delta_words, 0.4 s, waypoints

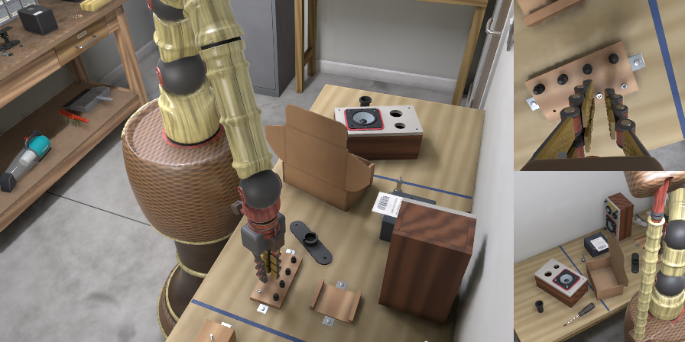R -36 884 639, 0 100 1, -70 0 -72, 14. Base. Camera 935, -5 66 75, 100 7 0

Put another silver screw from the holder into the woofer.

R right 1 down 16 near 1 B500500500
